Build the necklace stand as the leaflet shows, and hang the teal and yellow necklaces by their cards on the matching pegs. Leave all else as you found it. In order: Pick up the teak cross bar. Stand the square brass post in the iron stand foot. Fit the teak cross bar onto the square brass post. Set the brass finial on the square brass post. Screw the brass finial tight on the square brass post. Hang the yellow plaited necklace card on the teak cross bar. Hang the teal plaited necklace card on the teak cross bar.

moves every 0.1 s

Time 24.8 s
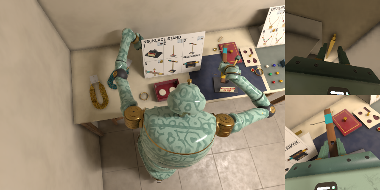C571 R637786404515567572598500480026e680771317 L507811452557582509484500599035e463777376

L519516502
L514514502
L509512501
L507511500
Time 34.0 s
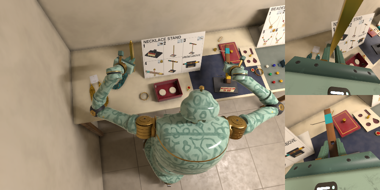C571 R644786403508567574599500489026e694771321 L485748389538555574589500454015e433776318

B485459527
L501499499 B483456530
B482454531
B482452532
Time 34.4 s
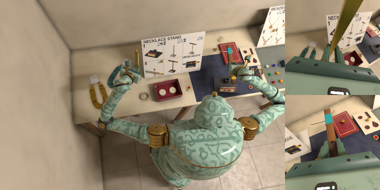C571 R650786403501567574600500498026e708771325 L493748375532555577592500462015e448776300

B482450534
B481448536
B480446536
B480445537
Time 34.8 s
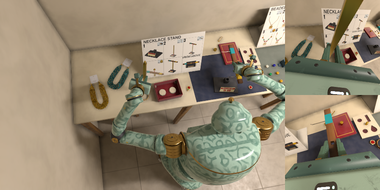C571 R657786403494567574600500509026e723771333 L504749360524555580596500472015e467776280

B480444538
B479444538
B479444538
B479444538
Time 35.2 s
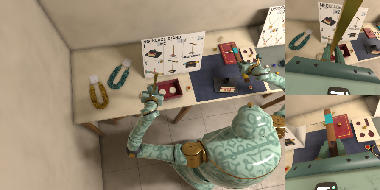C571 R665786405485567573598500520026e738771342 L518748344514555582599500483015e490776260

B479444538
B480444537
B480445536
B480447536
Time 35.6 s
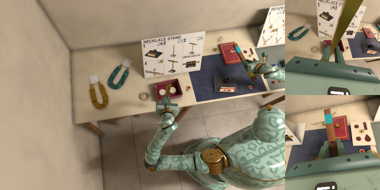C571 R672786407477567570595500531026e752771353 L533748330505555583600500494015e515776244

B481449535
B482450534
B482452532
B483454531
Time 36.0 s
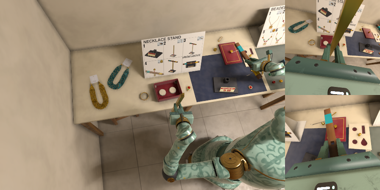C571 R678786409471567568592500540026e764771364 L546748320497555583600500503015e539776231

B484457529
B485461527
B486464525
B487466522
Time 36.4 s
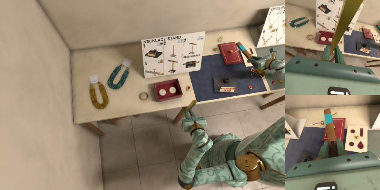C571 R684786412464567565588500548026e772771374 L561748311489555583599500513015e559776223

B488470520
B490474518
B491477516
B492481513
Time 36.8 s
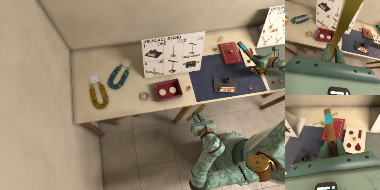C571 R687786415461567563585500553026e777771381 L570748306485555582598500518015e573776218

B494485510
B496489507
B498493504
hold
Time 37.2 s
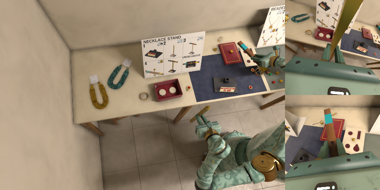C571 R689786416459567562584500555026e780771384 L574748305483555582598500521015e579776217

hold
hold
hold
hold
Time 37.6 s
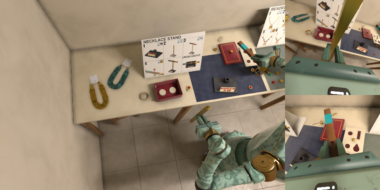C571 R689786416459567562584500555026e780771384 L574748305483555582598500521015e579776217

L508501508500501500500
L517503518500502500500
L525504528500502500500
L530504535501503500500e493501536
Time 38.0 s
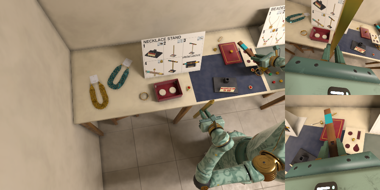C571 R688786416460567562584500555026e780771384 L582750314485556582598500518015e578775223

L534505538501504500500e495503543
L535506539501504500500e497503546
L535506539501504500500e500502547
L535506539500504500500e503502548
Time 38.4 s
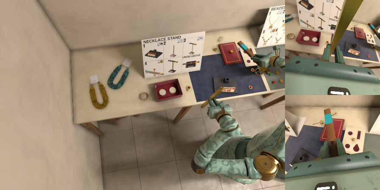C571 R688786416460567562584500555026e780771384 L597753331490556582599500512015e576776242

L535506539500504500500
L536506539501504500500
L535506539501504500500
L535506539500504500500e517504546
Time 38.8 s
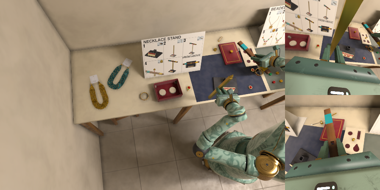C571 R688786416460567562584500555026e780771384 L610756346494556583600500507015e580777262

L535506539500504500500e520506545
L535506539501504500500e522505542
L535506539501503500500e524505539
L535506539501503500500e527504537
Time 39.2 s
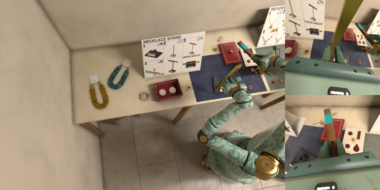C571 R688786416460567562584500555026e780771384 L627759365498556583600501501015e589778280

L534505538501504500500e528504534
L532505536500504500500
L526505530500503500500
L520503522501502500500
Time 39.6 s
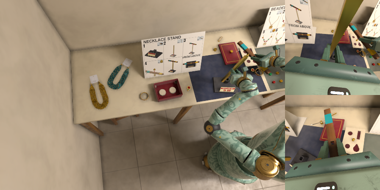C571 R689786416460567562584500555026e780771384 L640762380502557582600501497015e600778293

L510501511
hold
L500500499
hold
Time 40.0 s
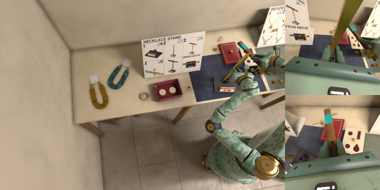C571 R688786416459567562584500555026e780771384 L641762382503556583600501496015e603778295

hold
hold
L508500501500500499500
L516501503
L519501503
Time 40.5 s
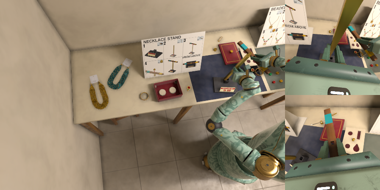C571 R688786416460567562584500555026e780771384 L645763382503556583600500496015e604778297

L517502503
L512505502500501500500e509505505
L508507501
L504509500
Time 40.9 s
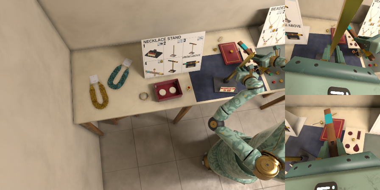C571 R688786416459567562584500555026e780771384 L650765384504557582600500495015e608780299

L501510499
L500514498
L501517499
L501516499
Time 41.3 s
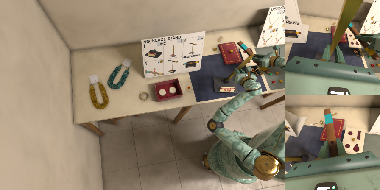C571 R688786416459567562584500555026e780771384 L650771384504556583600500495015e608784297

L501514499
L501511499500500499500
L500508499
L500504499
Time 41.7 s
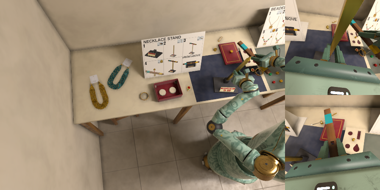C571 R688786416459567562584500555026e780771384 L650776384504556583600500495015e607787295

hold
hold
L501502500499500500510
L501501500499500500530
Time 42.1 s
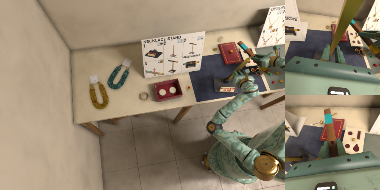C571 R689786416459567562584500555026e780771384 L650777384504556583600500495026e607788295

hold
L500498499
L500498499
R500497499 L500498497
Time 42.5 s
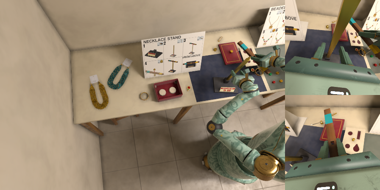C571 R688786416459567562584500555026e780771384 L650776384504556582600500495045e607787295

R498486497500499501500 L500497488
R495473495499497503500 L499495476e493504491
R491458492499496504500 L497493466e489504487
R489447490499495505500 L492494461500498500505e483502484
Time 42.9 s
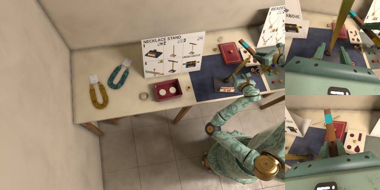C571 R686775414455566560582503558026e777768386 L650775375504556583600500495045e604789292

R487441489498494506500 L478496462499495500500e478499479
R487440489498494506500 L464497465498492500505e475498473
R488439489499494506500 L454499469498489500500e474497469
R488439489499494507500 L449500472498488500505e474497466
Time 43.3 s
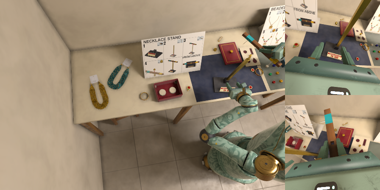C571 R681750410444564554576512564026e768759390 L636774360495557582600500507055e594788280

R487439489498494507500 L447501474498487499500e476497464
R487439489498493506500 L446501474498487499505e479496463
R488439488499493506500 L446501473498487500500e481496462
R488439488499494507500 L447501473498487500505e484496462
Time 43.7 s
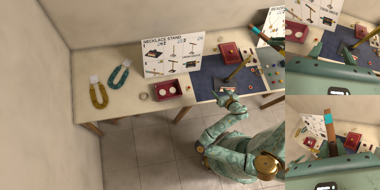C571 R675724405434560546567520571026e757746392 L613774349480559578597499525065e585787264

R486440485499492506500 L448501473498487500500e487496462
R482446480500489505500 L447500473498487500505e489496463
R475466469503483502500 L449501474498488500500e492496465
R470490459506477498500 L453501476498489500500e494496469
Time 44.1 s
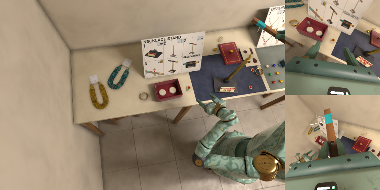C571 R667702396424556533553523582026e744733390 L590774338467561572591499542075e580786248

R470516456508476495500 L462500481499491500500
R473534459509477493500 L473500486499493500500
R477542462509478492500 L486500492
R479542464508479492500 L496499497500498501503
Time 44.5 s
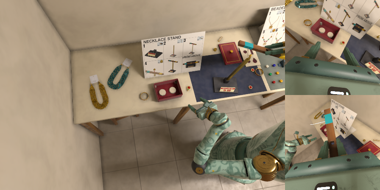C571 R654714378422561513523508597026e735739391 L578775332460562568586499551075e579784240

R483534470506483493500 L500499499
R489524479504488495500
R495513488502494498500
R499504496501498499500
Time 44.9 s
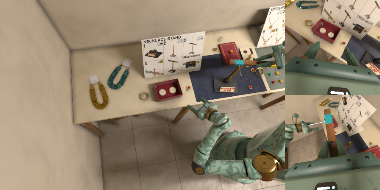C571 R649725369425566503504500600026e729745391 L577775331459562567585500552078e579784240

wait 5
L501500500
hold
hold
hold
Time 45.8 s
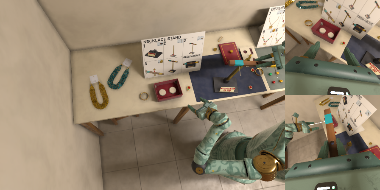C571 R649725369425567503504500600026e729745391 L578775332459562567585500552078e579784240

R500502509
R500504520
R500506526
R500506526
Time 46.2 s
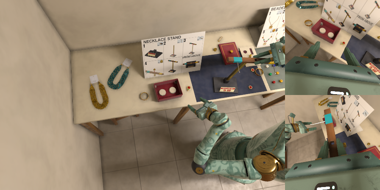C571 R648727376425567503504500600026e730748392 L578775332459562567586500552078e579784240

R500507524e500514501
R501509520
R501510512
R500510504
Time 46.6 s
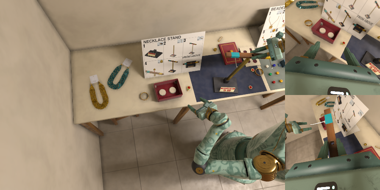C571 R649731384425567503504500600026e730754392 L578775332459562567585500552078e579784240

R500506500
R501502499
hold
hold
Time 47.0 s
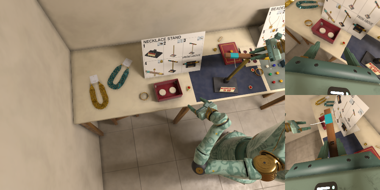C571 R649733385425567503504500600026e731755392 L578775332459562567585500552078e579784240

hold
R500501499
R500503498
R501504498500501501500
R501505499
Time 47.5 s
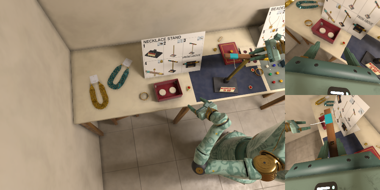C571 R648734384425566503505500600026e731756392 L578775332459562567585500552078e579784240

R501506499500500500500
R500507500
R500508500
R500507499
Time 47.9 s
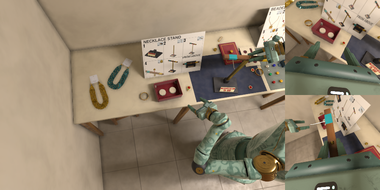C571 R648738384425566503505500600026e732759392 L578775332459562567585500552078e579784240

R501504499
hold
hold
R499503500500500499510
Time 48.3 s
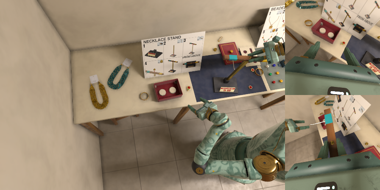C571 R649738384425566504505500600026e732760392 L578775331459562567585500552078e579784240

R499502500500500499530
R500499500
hold
R501498499
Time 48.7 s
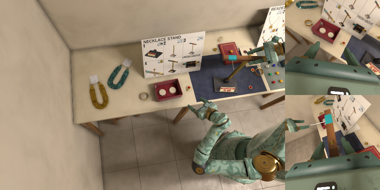C571 R649738384425566504505500600056e732760392 L578775332459562567585500552078e579784240

R501497500
R503487499
R507475499
R511465500
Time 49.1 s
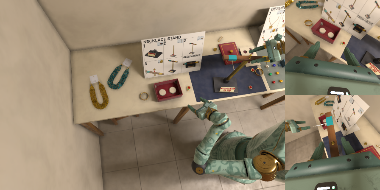C571 R650733384425566503505500600056e732755393 L578775332459562567585500552078e579784240

R513463506500502499500
R517477524499509496500
R522496542499516494500
R524510553498520493500
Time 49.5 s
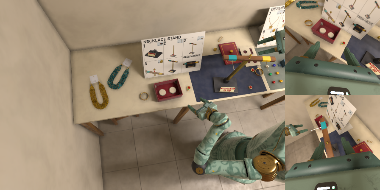C571 R657724394430570512517500599056e737744392 L578775331459562567585500552078e579784240

R523516555498521492497e513500501
R522518555499521491500
R523519555499522491500
R524520555499522492500
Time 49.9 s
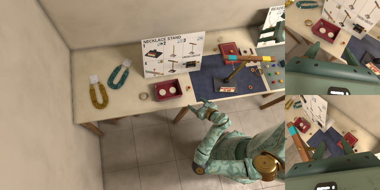C571 R667731418445579529547499588053e742744392 L578775332459562567585500552078e579784240

R523520555499522492500
R521523554499522492500
R517527552499522493497
R511534548500521494500
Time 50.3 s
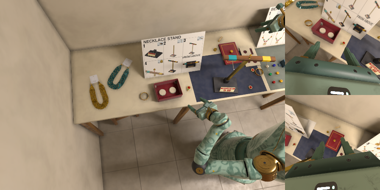C571 R676739439464584540569496572052e741745393 L578775332459562567585500552078e579784240

R504540543501520495500
R495547533503517498500
R485551523504514500500
R478551512505510502500
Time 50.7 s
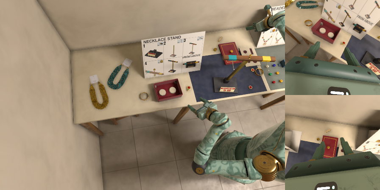C571 R676760456481585550587491549050e735753393 L578775332459562567585500552078e579784240

R472550502505507504497
R469549495505504506500
R467548492505502506500
R466547490506501506500
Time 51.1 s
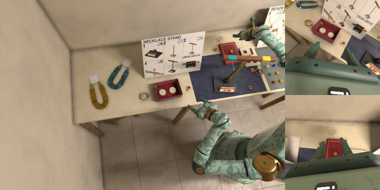C571 R663782456480580557591494541047e732766392 L578775332459562567585500552078e579784240

R466546489506501506500
R467545489505501506500
R469542489504501506497
R475534491504501505500
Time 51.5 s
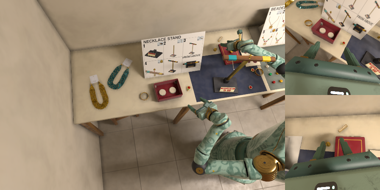C571 R649801452474573563592498539044e727777389 L578775332459562567585500552078e579784240

R482525493503500504500
R490513495
hold
hold
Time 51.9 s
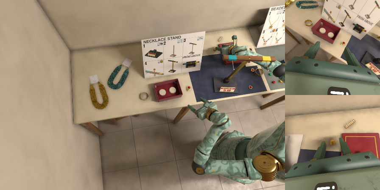C571 R644808450472571565592500539044e725780387 L578775332459562567585500552078e579784240

hold
hold
R497510503501500500493
R494521505501500500491
R494523505
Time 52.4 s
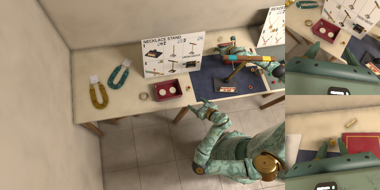C571 R642813451472570565592500539035e723782386 L578775332459562567585500552078e579784240

R497518505
R498514504500500500500
R499511504
R499506502
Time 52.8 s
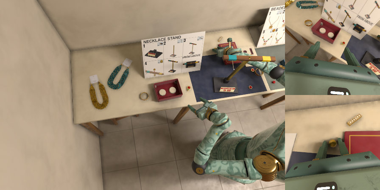C571 R641820453472571565592500539035e721783385 L578775332459562567585500552078e579784240

hold
hold
R501499500500500500465
hold
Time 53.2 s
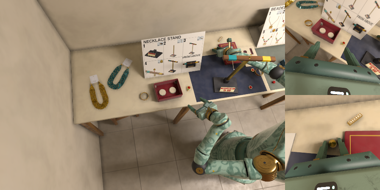C571 R641820454472571565592500540023e721783384 L578775332459562567585500552078e579784240

hold
hold
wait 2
R501487497
R503475495
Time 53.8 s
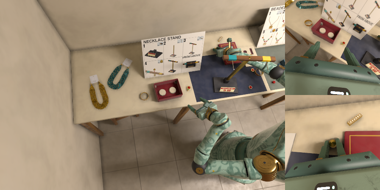C571 R641818453472570565592500540023e721783385 L578775332459562567585500552078e579784240

R510466493
R520465493
R535472493500499500500
R548481493500498500500
